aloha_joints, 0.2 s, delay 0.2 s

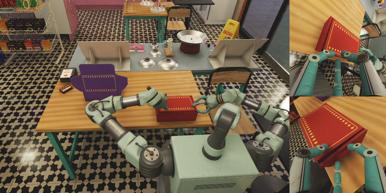R joints 73 55 -76 108 -97 51 -76, 537 -134 87, 31 71 -63, 41 -70 -58, 58, tips 0 -37 147, 32 19 147, -32 18 147. L joints 90 46 -74 135 -142 93 29, 479 101 178, 56 -37 -75, 62 -41 67, 19, tips 0 17 146, 15 -9 147, -15 -9 147. Torso joints 245. Base. Camera -339 274 985, 74 -5 -67, -6 -100 1
[1.565, 0.804, -1.294, 2.361, -2.472, 1.617, 0.514, 0.13, 0.000, 0.017, 0.146, 0.015, -0.009, 0.147, -0.015, -0.009, 0.147, 1.278, 0.968, -1.333, 1.894, -1.685, 0.891, -1.323, 0.41, 0.000, -0.037, 0.147, 0.032, 0.019, 0.147, -0.032, 0.018, 0.147, 0.245, 0.000, 0.000, 0.000]

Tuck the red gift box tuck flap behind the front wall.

[1.392, 1.196, -1.156, 2.313, -2.272, 1.257, 0.310, 0.13, 0.000, 0.018, 0.147, 0.016, -0.009, 0.147, -0.015, -0.009, 0.147, 1.242, 0.964, -1.342, 1.886, -1.700, 0.859, -1.329, 0.40, 0.000, -0.035, 0.147, 0.032, 0.019, 0.147, -0.032, 0.018, 0.147, 0.245, 0.000, 0.000, 0.000]
